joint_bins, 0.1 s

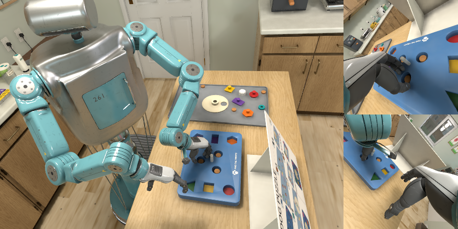R joints 47 13 -31 90 41 -84 -8, 542 -74 162, 0 0 -100, 70 71 0, 96, tips 15 -12 123, 21 106 124, 4 106 125. L joints 70 14 -93 78 49 -109 146, 480 149 45, 0 0 -100, -17 -99 0, 37, tips 15 -19 124, 24 -73 125, 7 -71 125. Torso joints 402. Base. Camera 931 -263 883, -60 41 -68, 66 74 -14

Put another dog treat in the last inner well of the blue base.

128 128 128 128 128 128 128 255 128 128 128 128 128 128 128 128 128 130 130 130 132 130 124 128 103 128 125 128 128 129 128 128 128 128 128 128 128 128
